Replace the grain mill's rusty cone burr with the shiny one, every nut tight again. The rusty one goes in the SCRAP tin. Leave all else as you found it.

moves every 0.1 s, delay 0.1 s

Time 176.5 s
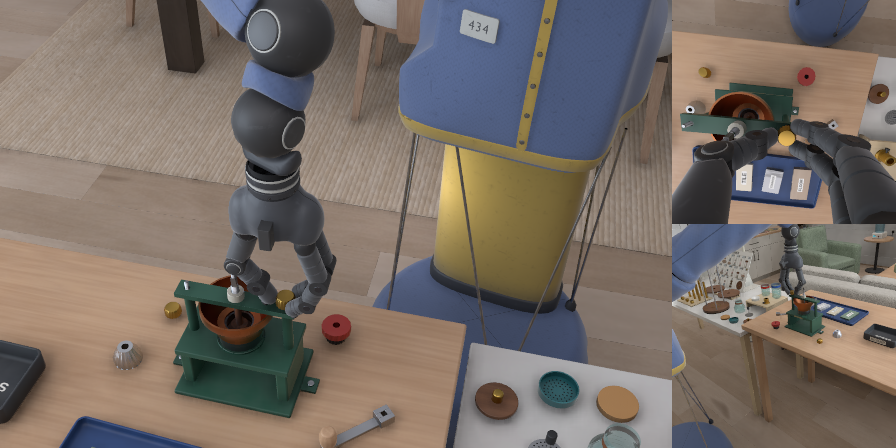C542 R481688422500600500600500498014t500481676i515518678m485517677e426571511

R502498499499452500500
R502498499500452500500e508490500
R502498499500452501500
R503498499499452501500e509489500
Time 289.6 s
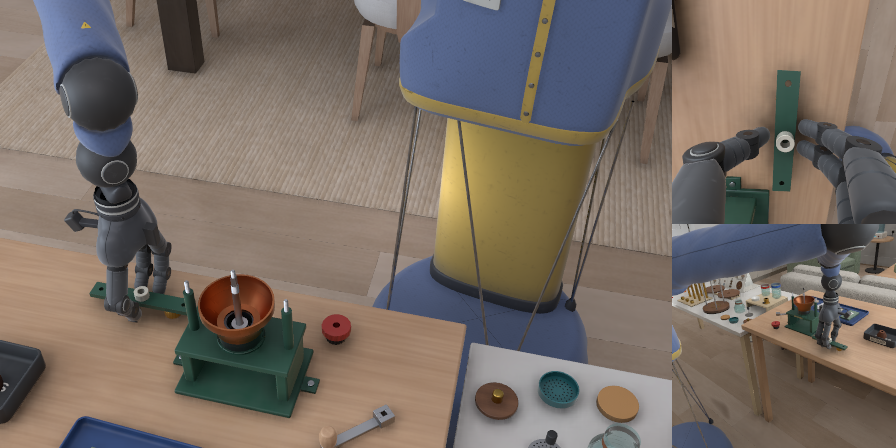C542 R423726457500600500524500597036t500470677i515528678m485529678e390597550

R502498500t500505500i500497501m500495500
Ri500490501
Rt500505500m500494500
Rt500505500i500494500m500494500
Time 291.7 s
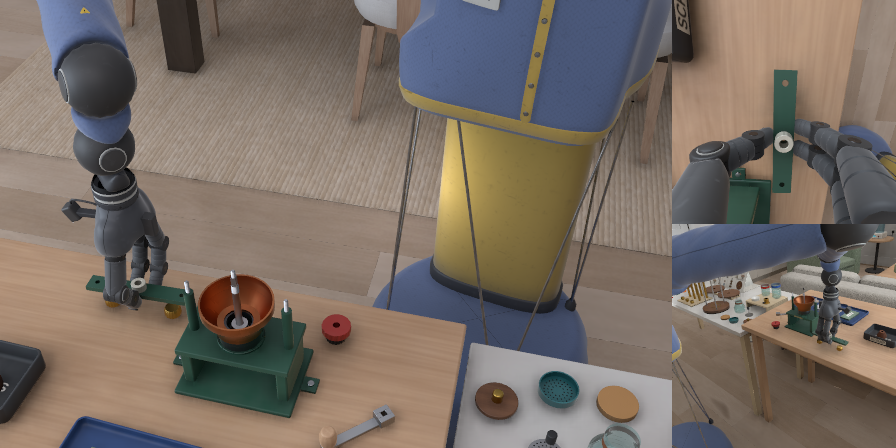C542 R424717456500600500524500597020t500477676i515520678m485521678e391594552

R512447492e507475499
R514446491e509475495
R515446491e509476495
R514448491e510475494
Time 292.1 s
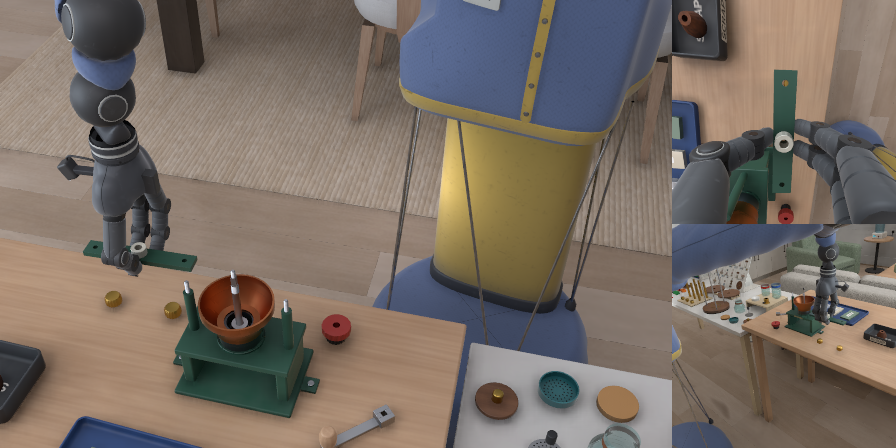C542 R429695453500600499524501597020t500477676i515520678m485521678e394582552

R514455491e514468493
R514464491e515469491
R520471487e514477485
R526477482e514484478
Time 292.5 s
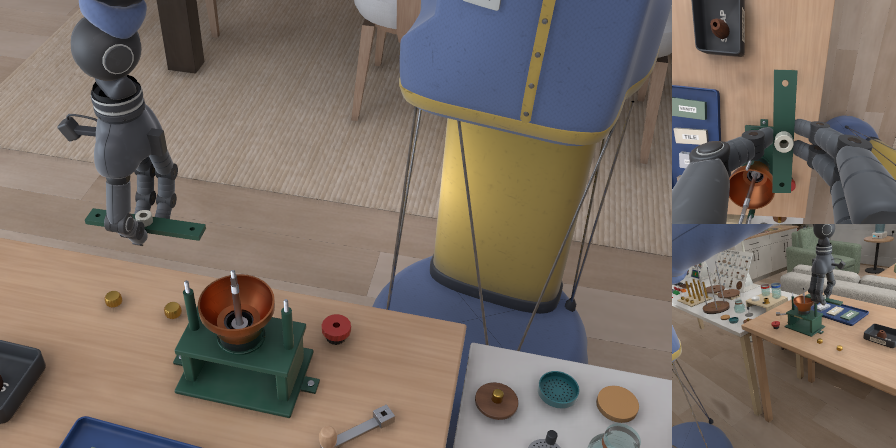C542 R435680449500600500524500597020t500477676i515520678m485521678e399572550

R534480476e518484470
R540481472e526474466
R544486469e529475462
R544492470e525487462
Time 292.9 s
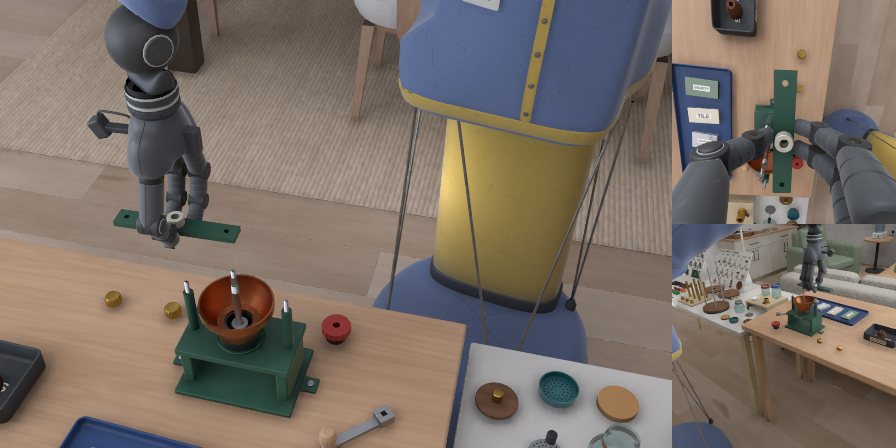C542 R452672436500600500524500597020t500477676i515520678m485521678e411559533

R538497474e519497466
R531499479e515500472
R520504487
R510509494
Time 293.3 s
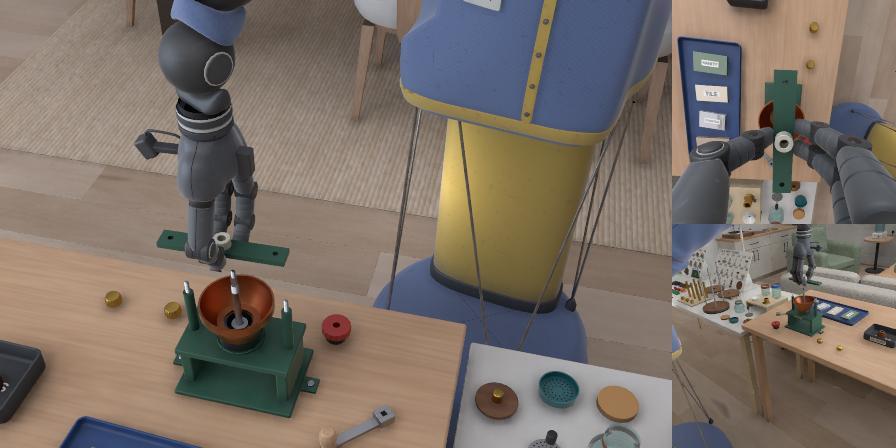C542 R465673427500600500524500597020t500477676i515520678m485521678e419557521

R504511499
R502511501
R501507501
hold
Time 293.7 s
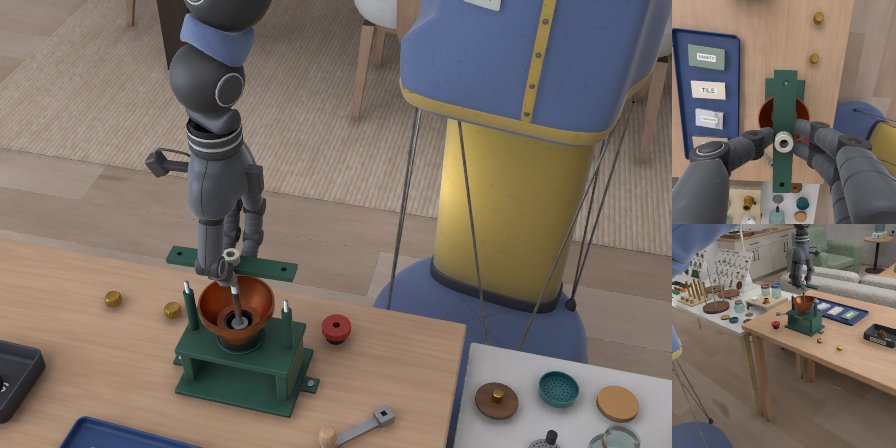C542 R466678426500600500524500597020t500477676i515520678m485521678e418561519

hold
hold
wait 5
R502499501
R502500502500502500500
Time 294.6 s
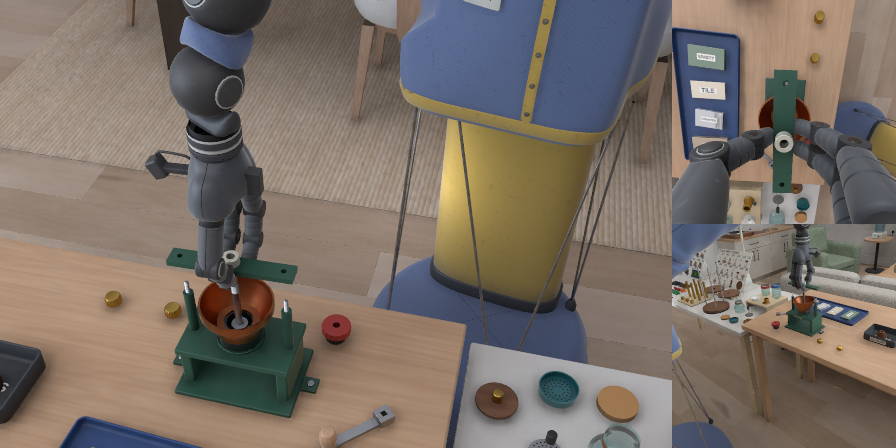C542 R466678426500600500524500597020t500477676i515520678m485521678e418561519

R502501502500503500500
R502502501
R502504500
R501504500
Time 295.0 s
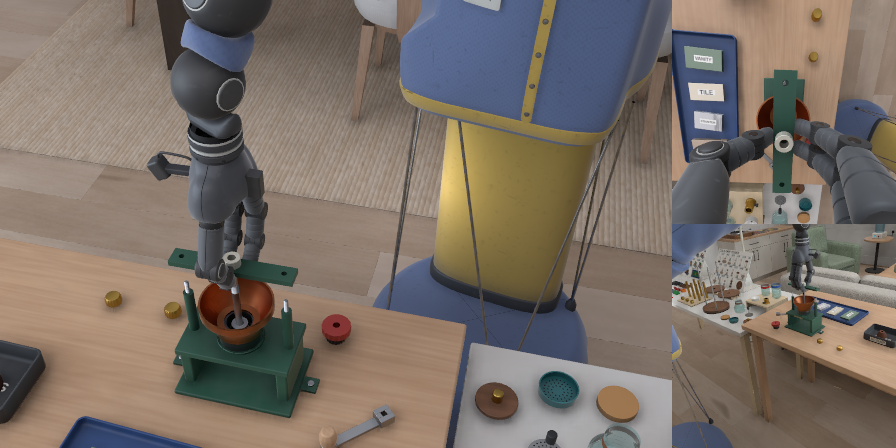C542 R466679426500600500527500596020t500477676i515520678m485521678e417562519

R501504501
R501503501
R502503501
R502503501
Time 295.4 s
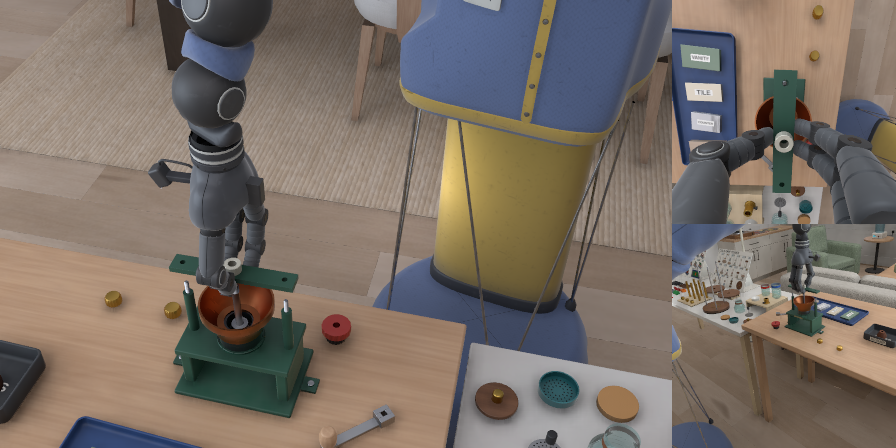C542 R466682427500600500527500596020t500477676i515520678m485521678e417563519

R501504500
R501503500
R501503501
R501503501
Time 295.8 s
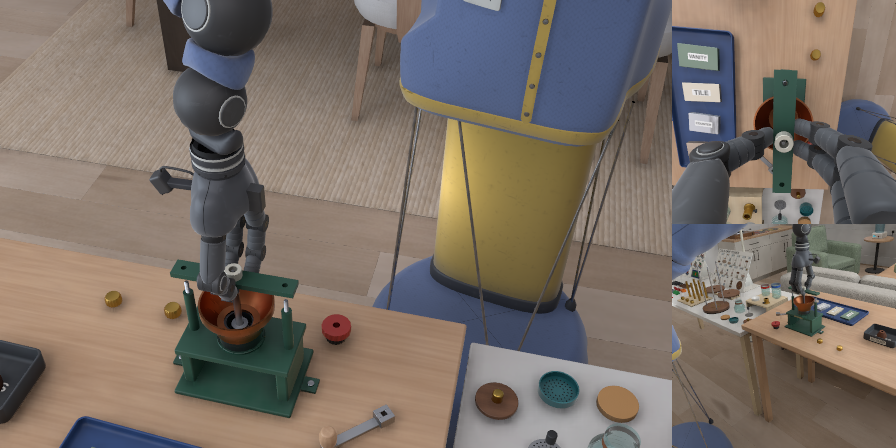C542 R466684426500600500527500596020t500477676i515520678m485521678e416565518

R501503501
R502504500e501502497
R502504501
R501503501
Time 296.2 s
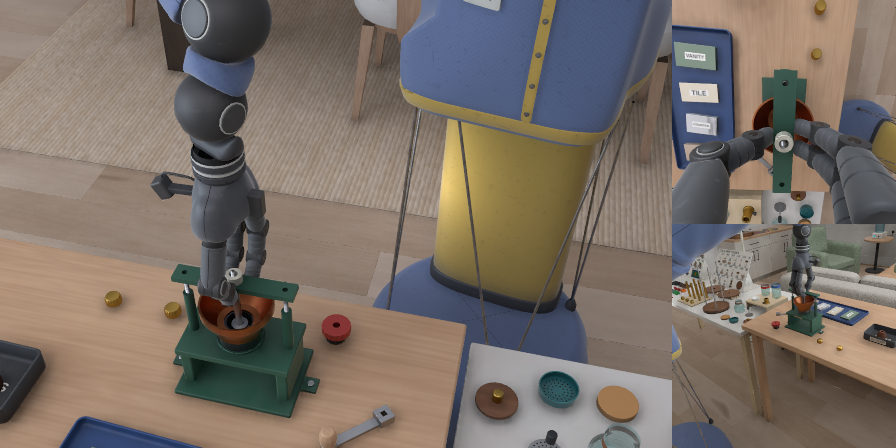C542 R466686426500600500527500596020t500477676i515520678m485521678e416565517

R501503500
R501504500
R502504500
R501503501
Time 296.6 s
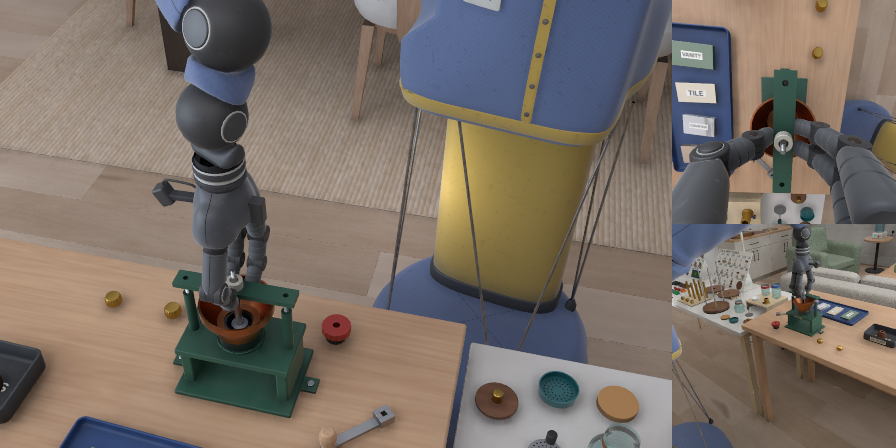C542 R466689426500600500527500596020t500477676i515520678m485521678e416567516

R501503501
R501503501
R502503500
R502503500
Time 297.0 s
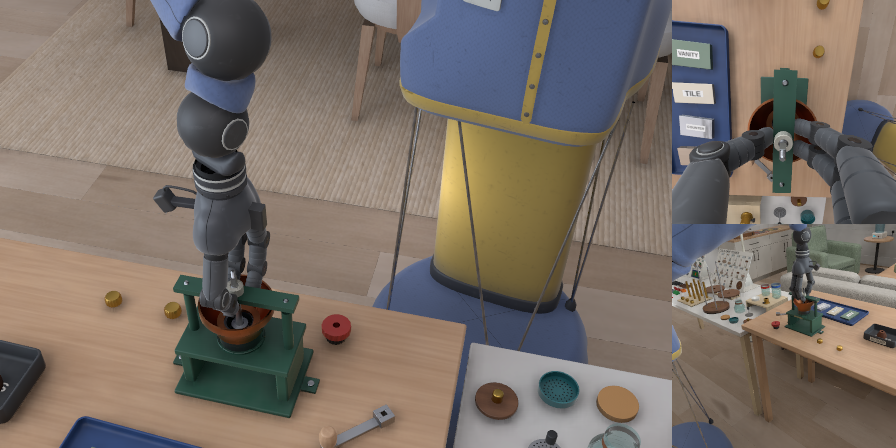C542 R466691427500600500527500596020t500477676i515520678m485521678e416568516

R501503501
R501503501
R501502501
hold
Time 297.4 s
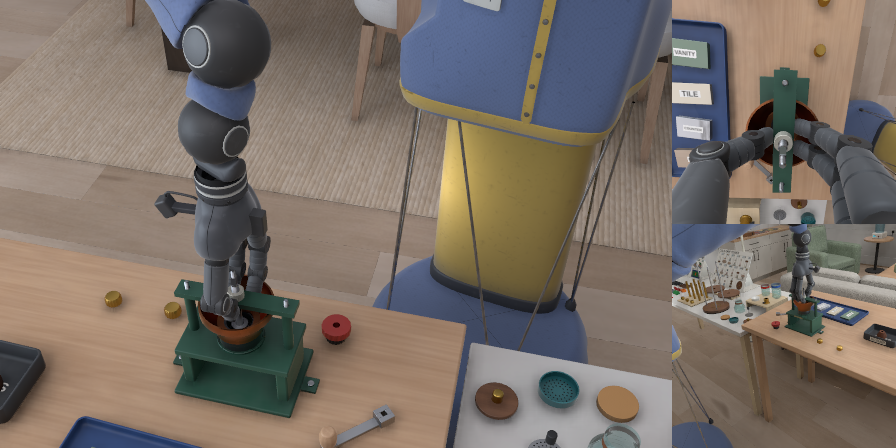C542 R466693427500600500527500596020t500477676i515520678m485521678e415569515

R501498501
hold
hold
R502498500
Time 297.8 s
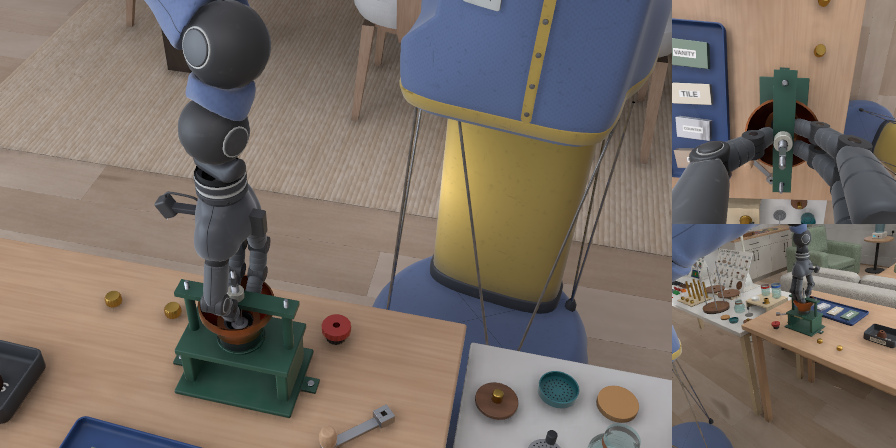C542 R466693427500600500527500596020t500477676i515520678m485521678e415569516

hold
hold
Rt500510496i500491497m500492497
Rt500501500i500499500m500499500
Rt500499500i500501500m500501500
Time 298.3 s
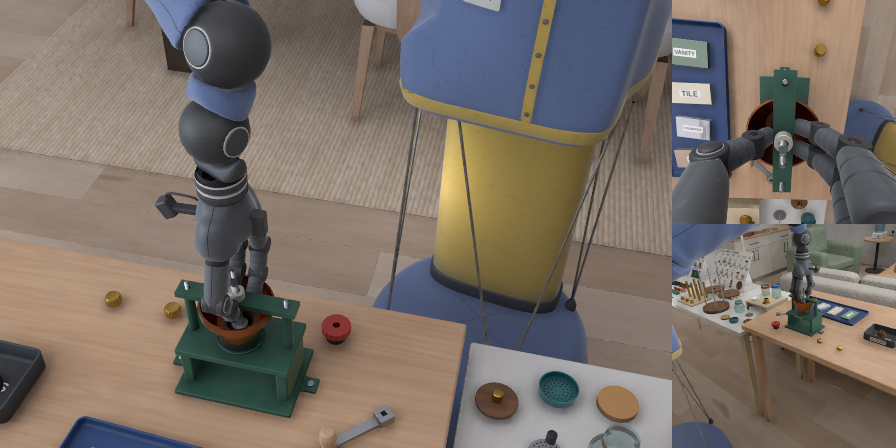C542 R466693426500600500527500596021t500476676i515520678m485521678e415569515

Rt500498500i500503500m500503500
Rt500497500i500504500m500504500
Rt500495500i500508500m500505500
Ri500506500m500505500
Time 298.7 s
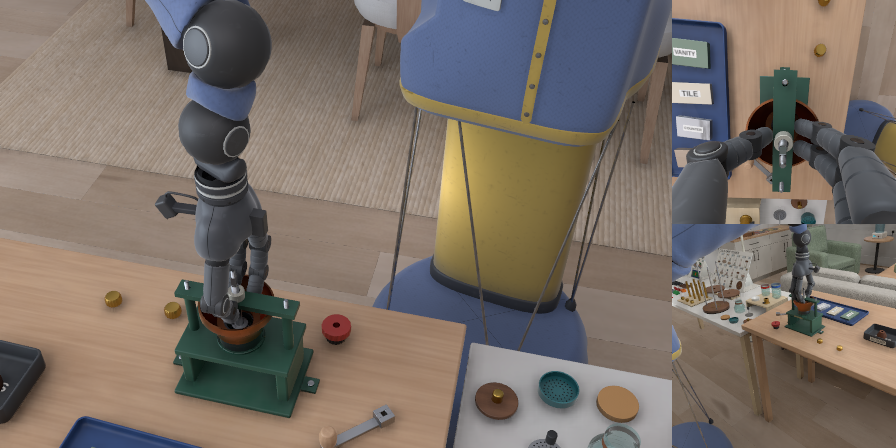C542 R466693426500600500527500596029t500473676i515524678m485525678e415569515

hold
R501494501
R501485501
R501477500
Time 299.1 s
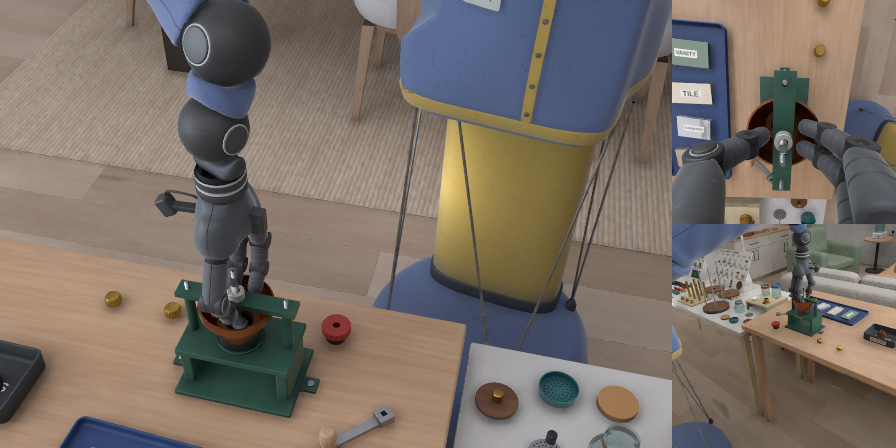C542 R466691427500600500527500596036t500470676i515528678m485528678e415568516

R502473500
R502470500501499501500
R501467501e506483506
R497469503500498500500t500505500i500495500m500496500e503485510
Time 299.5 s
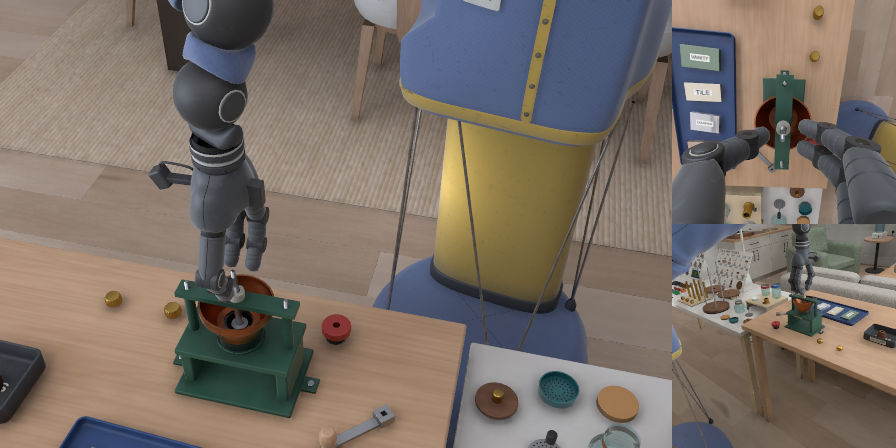C542 R466680427500600500526500597036t500470676i515528678m485528678e417564518

R491476507500495500500e498490514
R481486513500490500500m500496500e492496519
R471496519500485500500t500504499i500496499m500497500e487501525
R464506523500481500500t500501500i500499500m500499500e482506528
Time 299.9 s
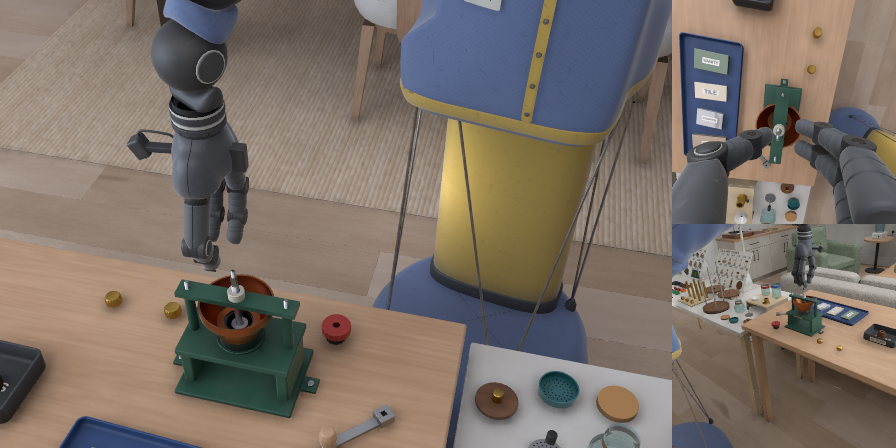C542 R460672430500600500515500599027t500475676i515524678m485524678e416558525

R463516524500478500500e481511527
R463523524500477500500i500501500e481514525
R464526524500478501500e482516524
R464528523500478501500e483517523
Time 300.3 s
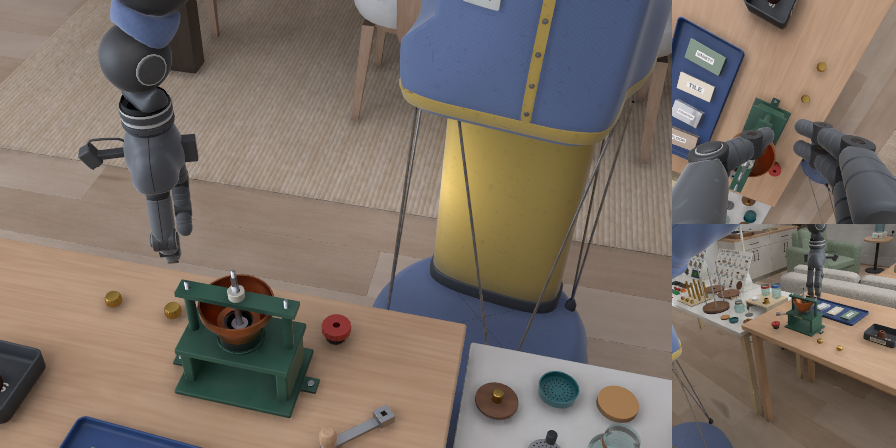C542 R441682442500600500478500598025t500475676i515523678m485524678e406563540

R466530522500477500500e482521521
R468532521500477500500e478533521
R468534521500478501500e479535519
R469536520500478501500e480537519
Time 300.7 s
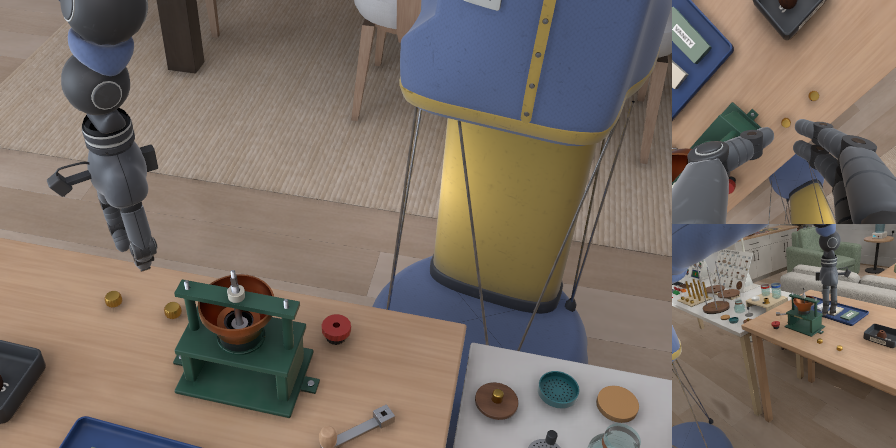C542 R427695450500600500450500587026t500475676i515523678m485524678e400571548

R472536518500478501500e481537519
R476534517500480500500e486530516
R480527514500484500500e491519513
R486520509499489501500e494515508
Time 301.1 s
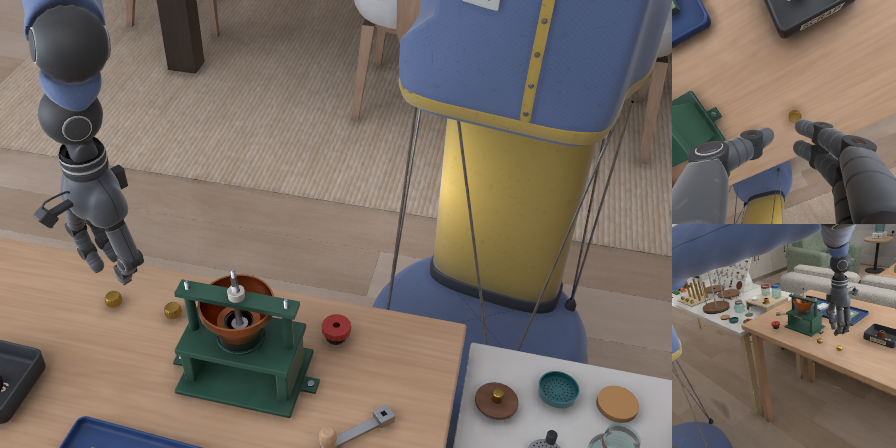C542 R414711458501600501424500566026t500475676i515523678m485524678e392586557

R495516505499494501500e493522505
R500510502e494521502
R500504501e497511501
Re499504500
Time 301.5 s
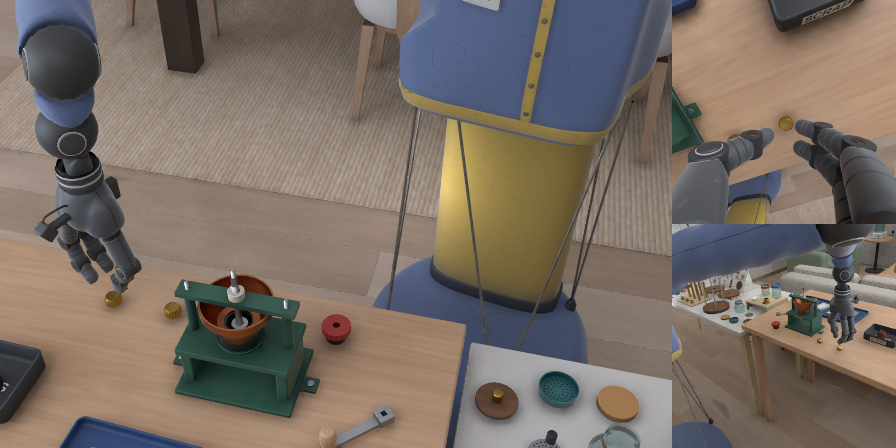C542 R412717459500600500421500561026t500475676i515523678m485524678e390592558

hold
hold
hold
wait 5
R502506500
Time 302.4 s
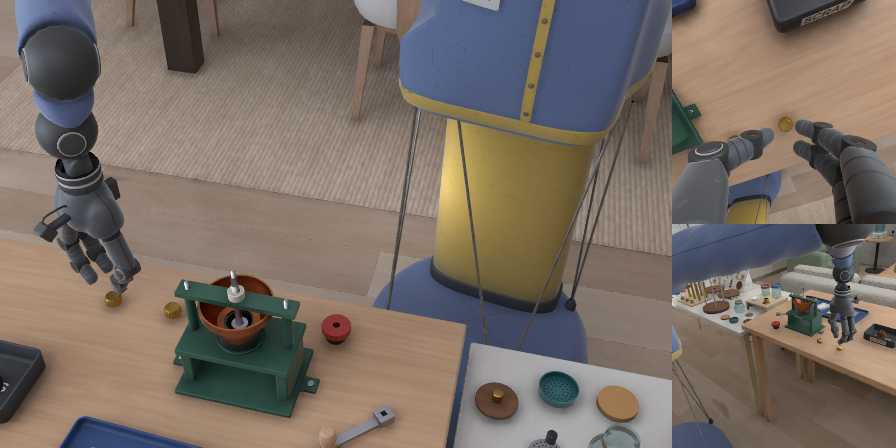C542 R412717459500600500421500562026t500475676i515523678m485524678e390593558

R502514500
R501519500
R501518501
R501515501
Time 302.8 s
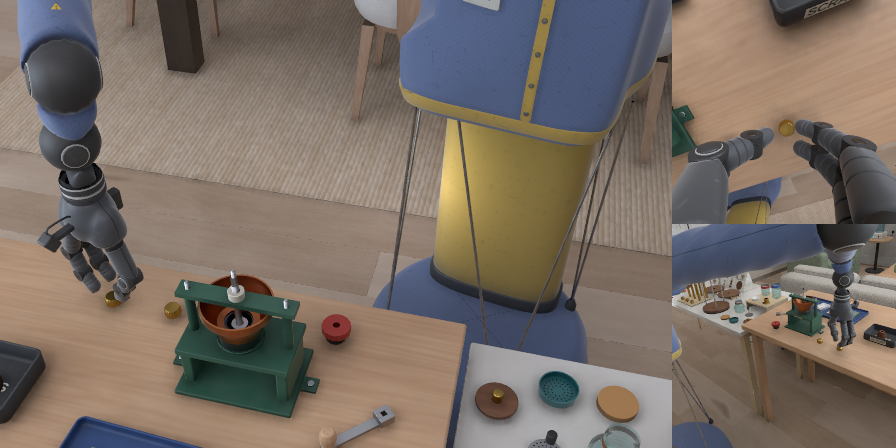C542 R412722459500600500421500561026t500475676i515523678m485524678e389595557

R501511501e498513498
R501505500e498511499
hold
hold
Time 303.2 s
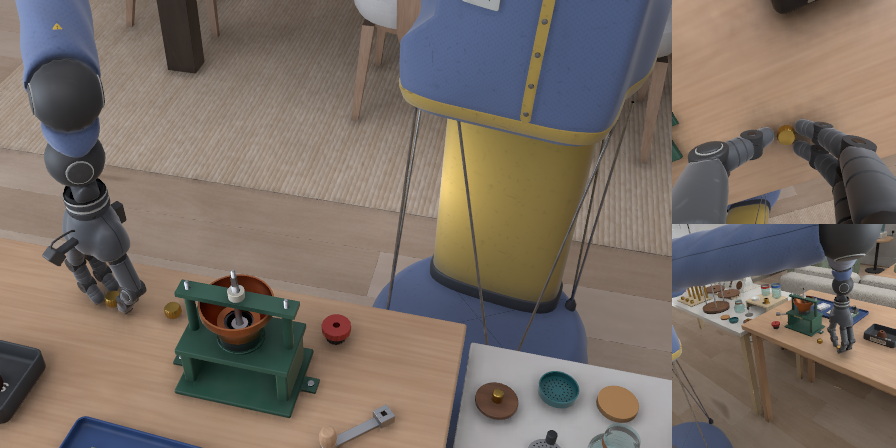C542 R412728459500600500421500561025t500475676i515523678m485524678e389599556

Rt500504500i500496500m500497500
Rm500496500
Rt500505500i500496500
Rt500504500i500496500m500496500
Rt500501500i500499500m500499500
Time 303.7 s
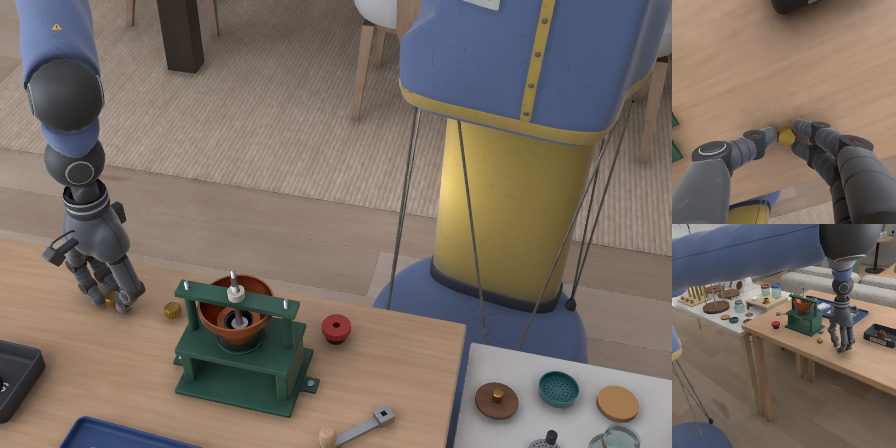C542 R412728459500600500421500561018t500479676i515520678m485520678e389599556

Rt500503498i500497499m500498499
R501499501t500508497i500494498m500495498
Rt500511496i500492497m500492497
hold
Ri500491497
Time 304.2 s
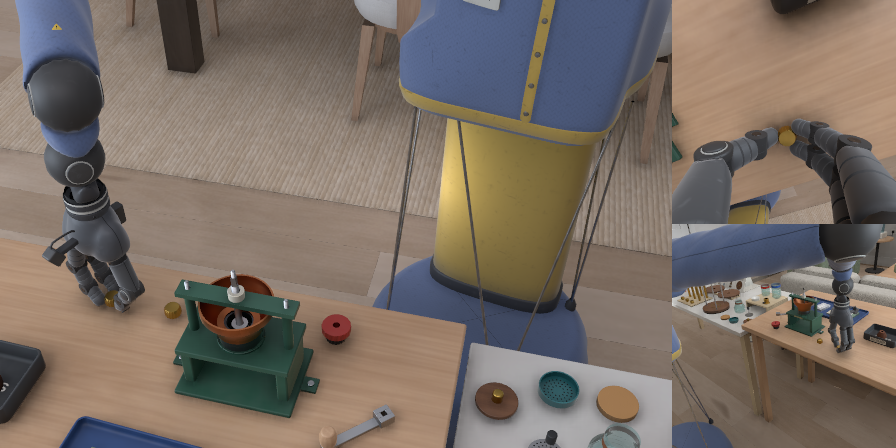C542 R412728459500600500421500561014t500482676i515519678m485519677e389599556

Rt500509497m500493498
hold
hold
R501488500
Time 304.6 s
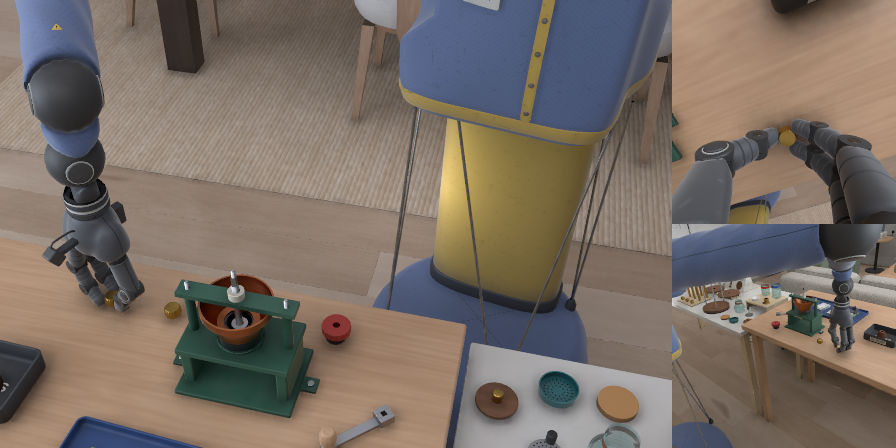C542 R412728459500600500421500561013t500482676i515518678m485518677e389600556

R502477500
R507469498500497500500
R512467495501493500500
R520463490501489500500e507481489
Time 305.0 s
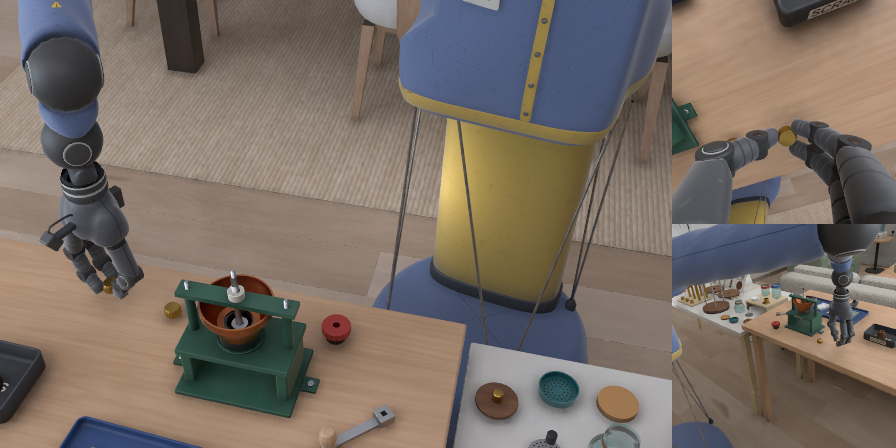C542 R414717458500600500418500558013t500482676i515518678m485518677e389595557

R526462488501485500500e509478485
R529459486500483500500e510477484
R530459485500483500500e511477483
R532461485500483500500
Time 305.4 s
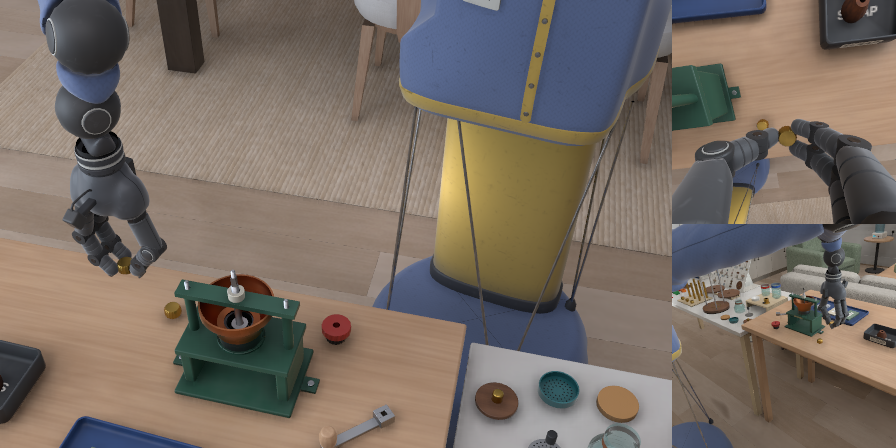C542 R426700452500600500407500537013t500482676i515518678m485518677e394584551

R534463483500483500500
R535465483501483500500
R536466482501483500500e518475476
R538469481500483499500e524464477
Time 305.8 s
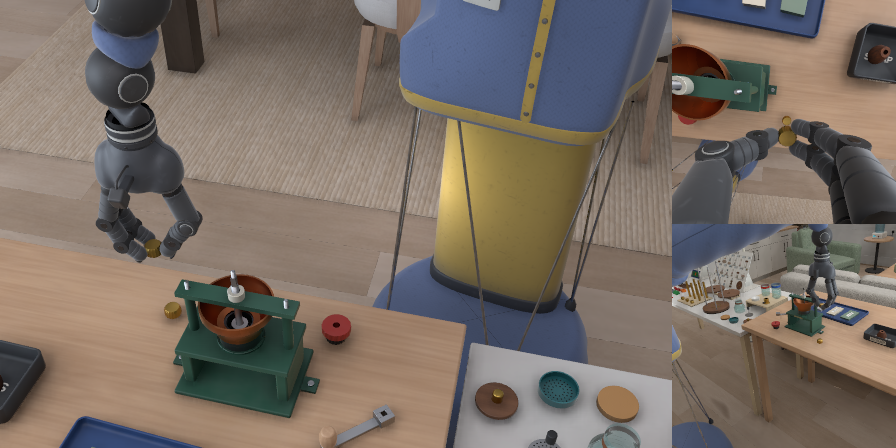C542 R441685444499600500401499512013t500482676i515518678m485518677e401573541

R539471481500483499500e526465476
R541473481500482500500e524475474
R542478480500482500500e522483473
R543484478500483500500e522487470
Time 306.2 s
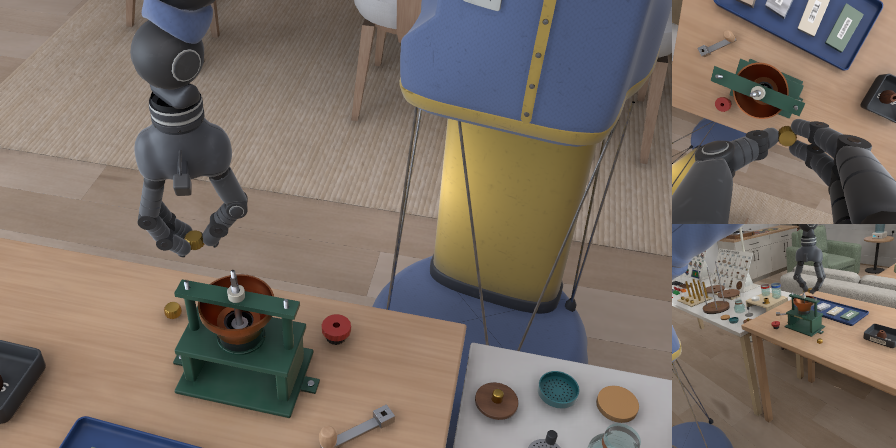C542 R458674436499600500401499485013t500482676i515518678m485518677e412560530

R544490478500483499500e522491468
R543497479500484499500e521495468
R540501481500485500500
R533507485500487500500
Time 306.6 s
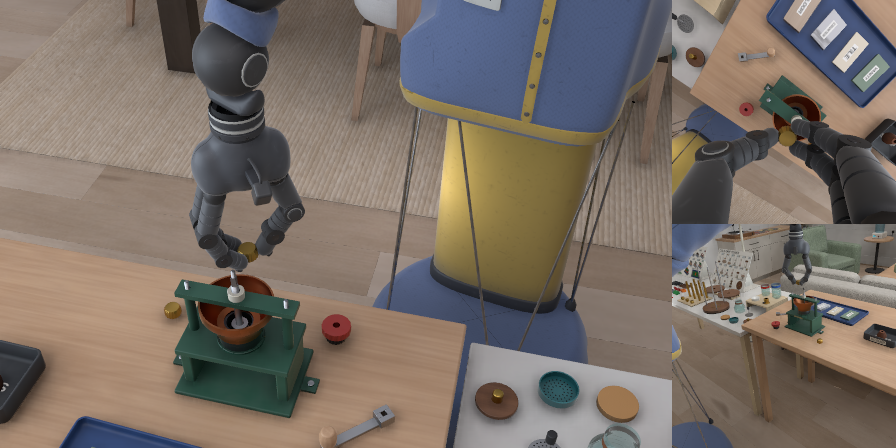C542 R476673426499600501408499461013t500482676i515518678m485518677e423556516

R525513488499489499500
R515518493499494499500
R507520498
R503518500
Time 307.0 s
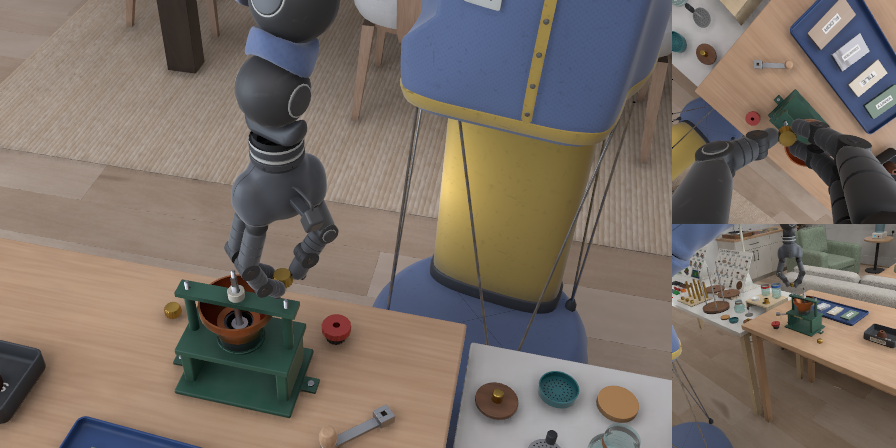C542 R483681423500600501412500452013t500482676i515518678m485518677e426560508

R501513501
R501505501
hold
R502499501500499500500
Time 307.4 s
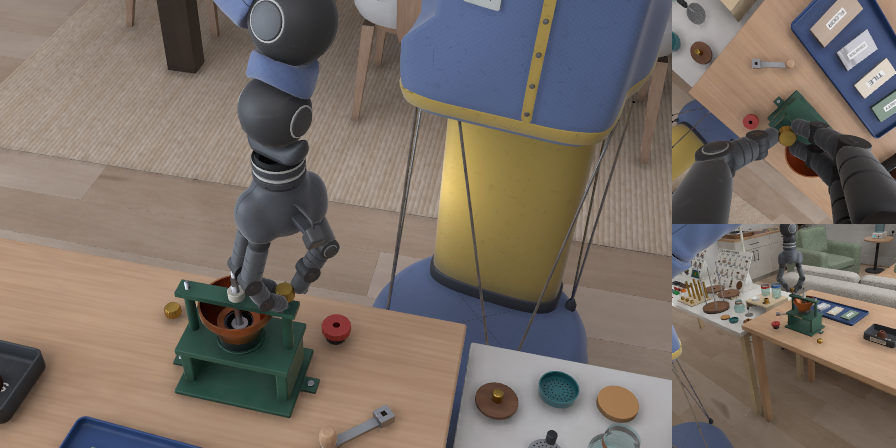C542 R483684423500600500412500452013t500482676i515518678m485518677e425562507

hold
R501499500
hold
hold
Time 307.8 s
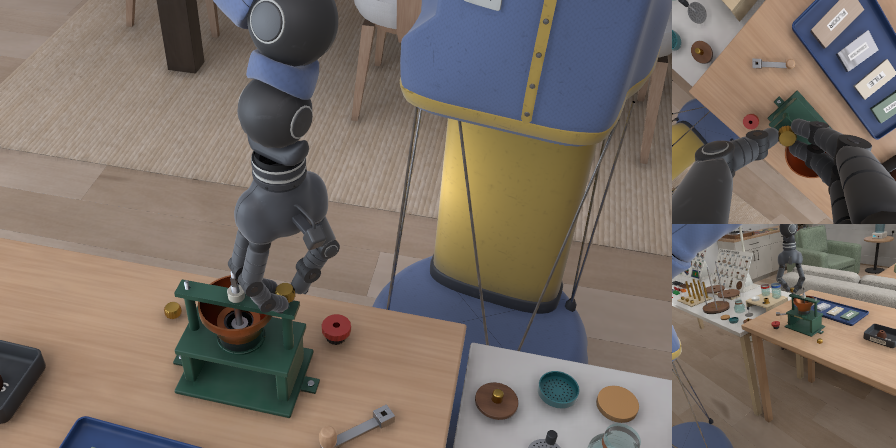C542 R483685423500600500413500451013t500482676i515518678m485518677e425562507

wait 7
R502500501
R502502501
R502503501
R501503501
R501503501
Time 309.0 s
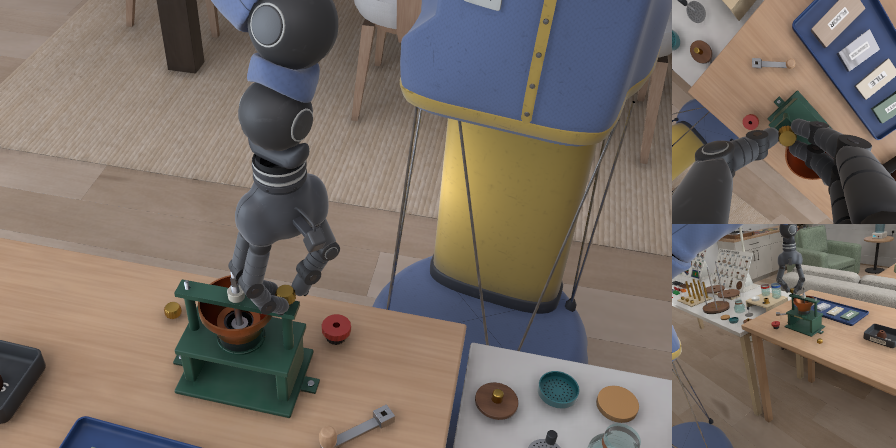C542 R483686423500600500413500451013t500483676i515518678m485518677e425563507

R501503501
R501503500e500502499
R502502500
R501498501
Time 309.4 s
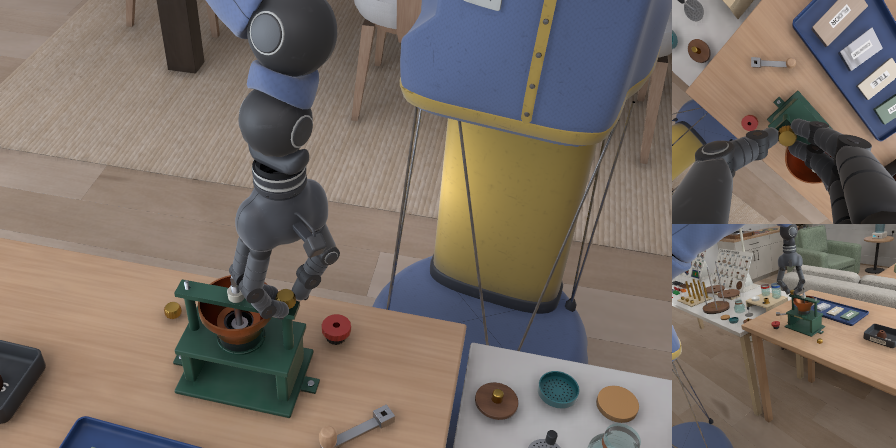C542 R483688423500600500413500451013t500482676i515518677m485517677e425563506

hold
hold
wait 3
R502499500500502500500
R502499500500511500500
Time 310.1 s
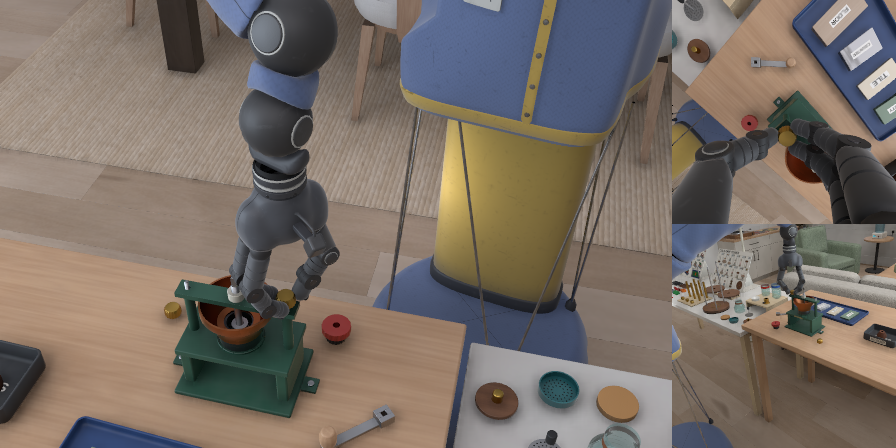C542 R483688423500600500413500452013t500482676i515518677m485517677e425563507

R502499500500522500500
R502499500500535500500
R502499499500545500500
R501500499500549501500e494513497
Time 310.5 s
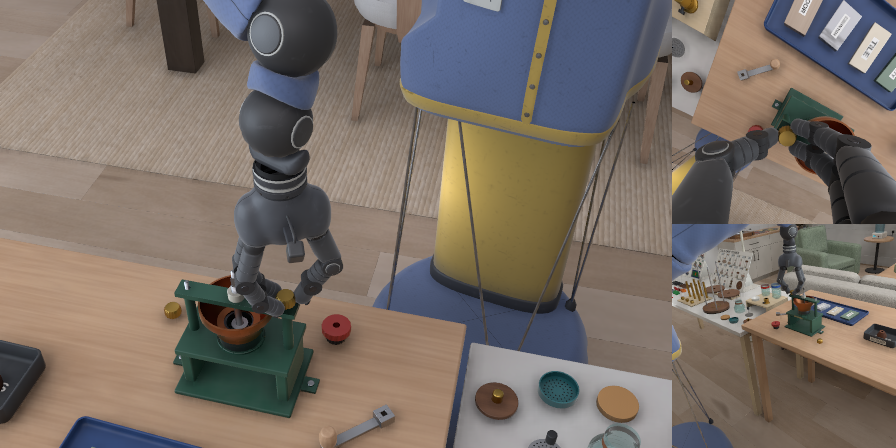C542 R483688422500600500401500490013t500482676i515518677m485517677e423566506

R501499499500550501500
R501499499500550500500
R501499499500550500500e495513498
R500499499500550500500
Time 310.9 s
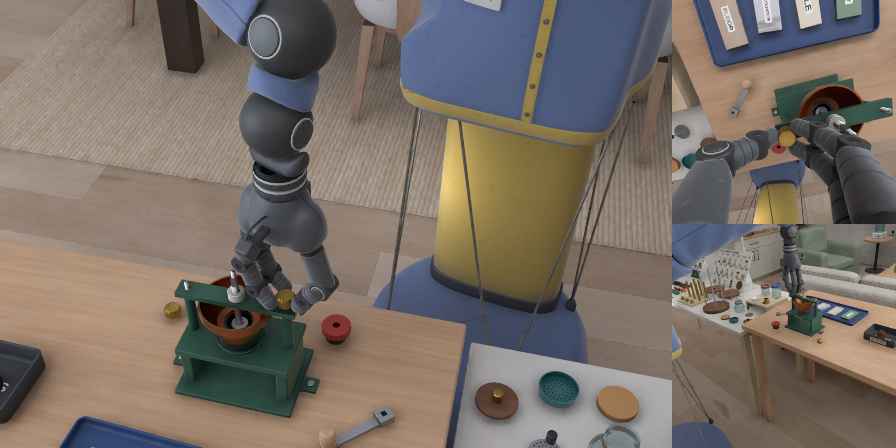C542 R483688422500600500426500567013t500482676i515518677m485517677e421572505

R500499499500550500500
R500499500500550500500e495511499
R500499500500550501500
R500499500500549501500
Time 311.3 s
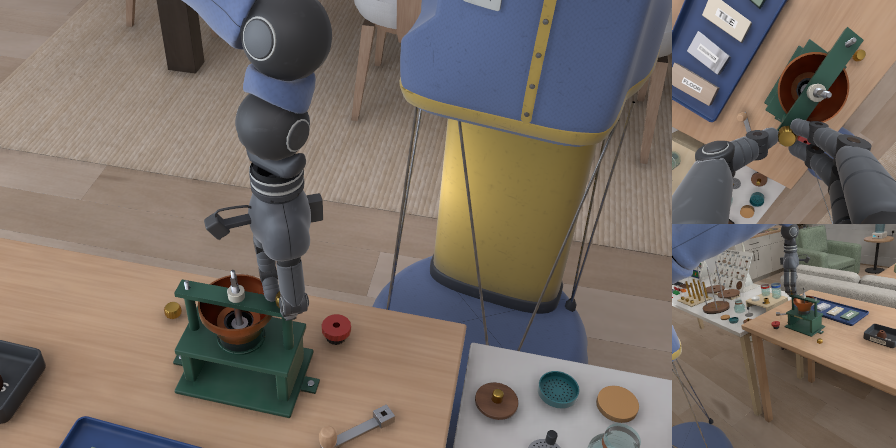C542 R482688421500600500483500599013t500482676i515518677m485517677e419576505

R500499501500548500500e495512500
R500499501500547500500
R500499501500546500500
R500499501500546500500e500499501
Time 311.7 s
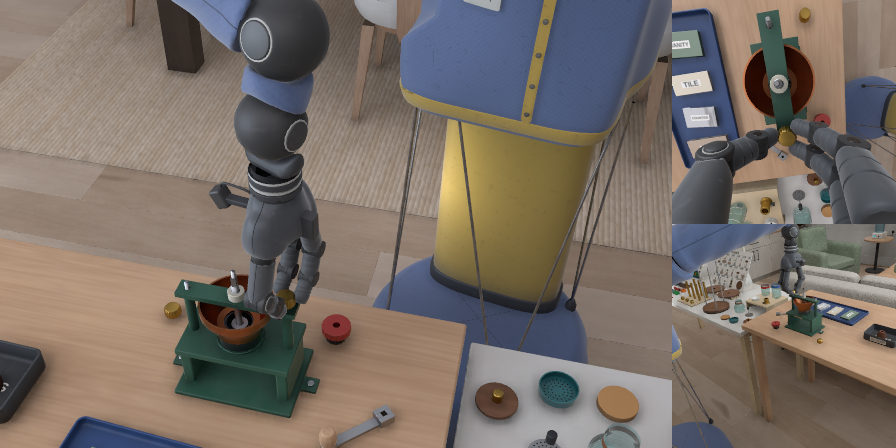C542 R482688421500600500552500586013t500482676i515518677m485517677e417580505

R500499502500545501500e503490502
R501499502500544501500
R501499502500544500500e496507501
R501499502500546500500
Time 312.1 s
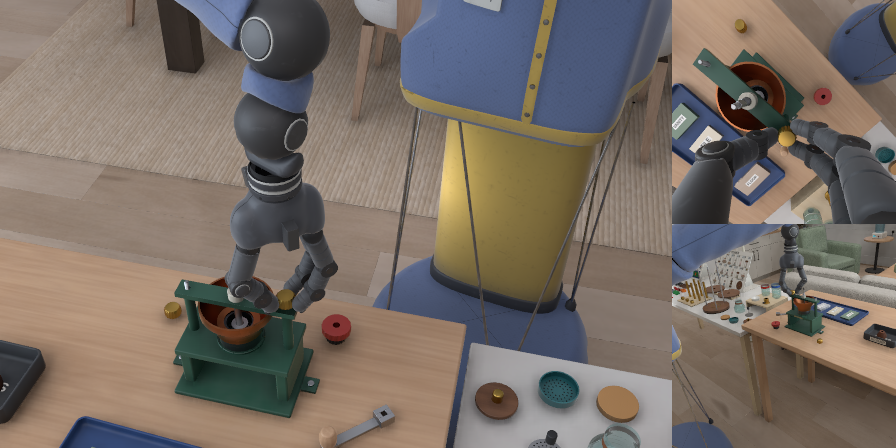C542 R481688422500600500594500535013t500482676i515517677m485517677e417579505

R501499502500547500500e497505501
R501499502500545500500e502493502
R502499502500544500500e502493501
R502499502500545500500
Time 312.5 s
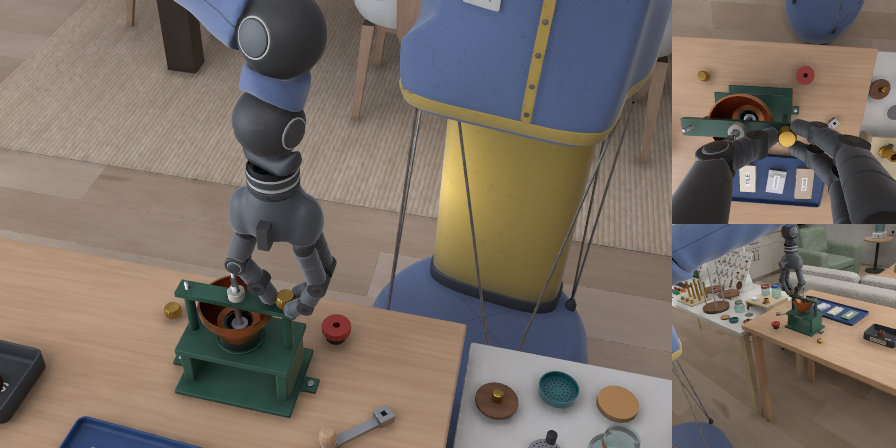C542 R481688422500600500592500460013t500482676i515517677m485517677e417578506

R502499502500547500500
R503499502500546500500e499506499
R503499502501545500500e504491500
R503499501501544500500e504493499
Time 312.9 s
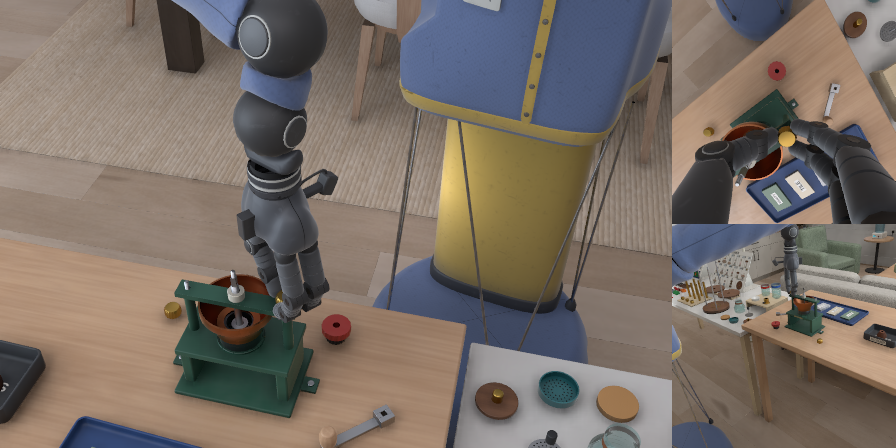C542 R482688423500600500545500411012t500482676i515517677m485517677e417579506

R503499501500546501500
R503499501500544501500e498505499
R503499501500537500500e503491501
R503499501500527500500e507483502
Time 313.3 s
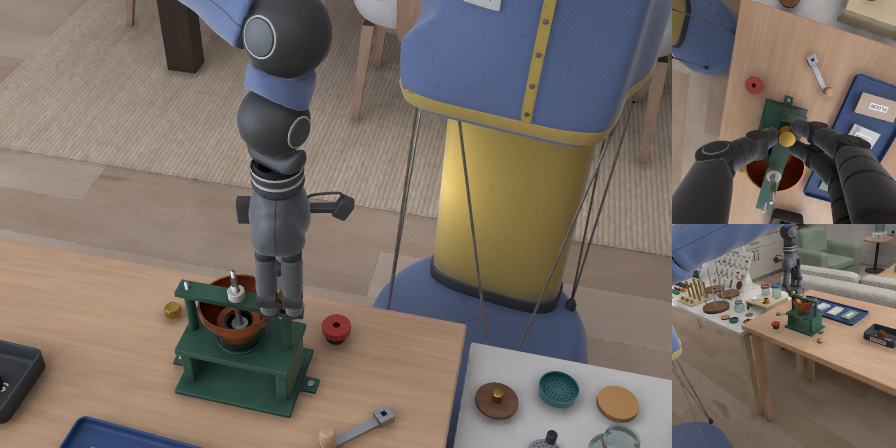C542 R482688423500600500484500401012t500482676i515517677m485517677e418577506

R502498501500513500500
hold
hold
Rt500506498i500494498m500496499e502495500
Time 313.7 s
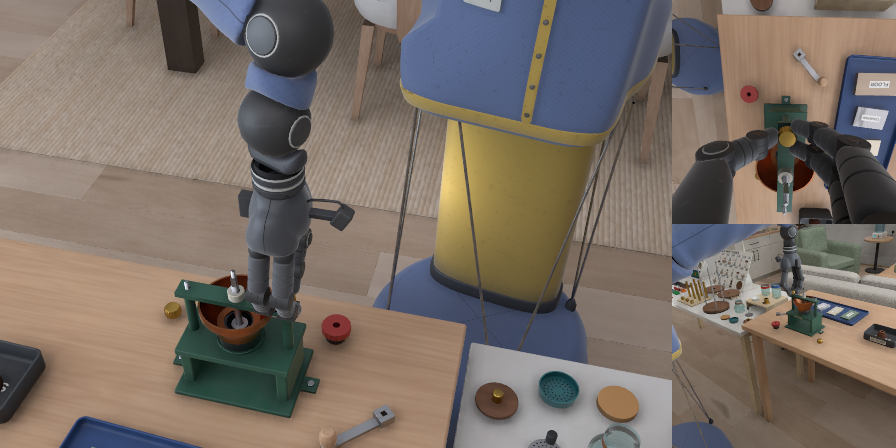C542 R482688423500600500472500404013t500482676i515518677m485517677e419574506

R502499500t500501500i500499500m500499500e504491500
R502498500t500499500i500501500m500501500e505490500
R501498500500498500500t500498500i500503500m500503500e504491501
R501498500500488500500t500497500i500504500m500504500e503493501
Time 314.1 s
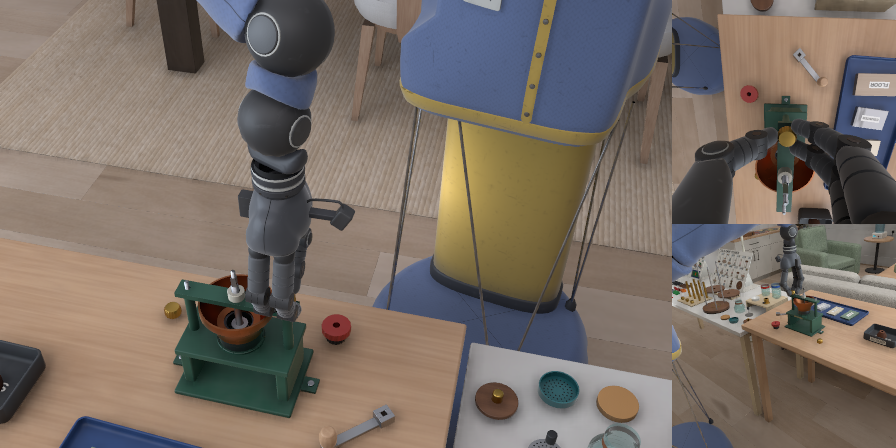C542 R483688423500600500473500404015t500481677i515519678m485519678e421570506

R501498501500477500500
R500498501500466500500t500498500e503494501
R500498500500458500500
R500498500500455500500t500498500
